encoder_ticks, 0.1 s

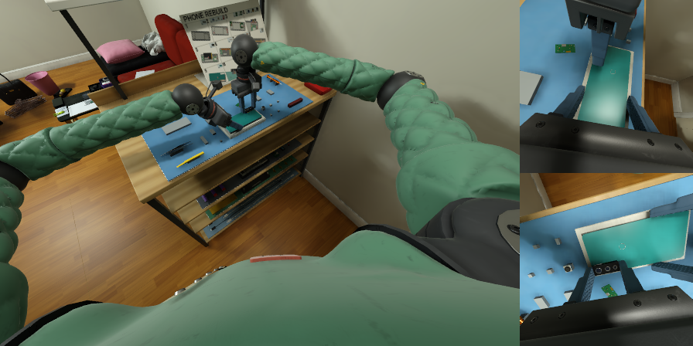R joints 75 39 -76 105 -101 97 40, 760 -122 49, 0 0 -100, -41 91 0, 45. L joints 69 39 -79 119 65 -54 14, 698 -50 39, 28 -62 -74, -91 -41 0, 75. Torso joints 579. Base. Camera 130 -17 506, 54 -13 -83, -24 -97 0
2904,2488,1186,3243,904,3156,2501,45,2838,2494,1148,3398,2786,1437,2211,75,579,0,0,2048

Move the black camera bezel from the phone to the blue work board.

2910,2490,1190,3242,910,3162,2499,42,2836,2492,1144,3394,2784,1435,2210,70,579,0,0,2048
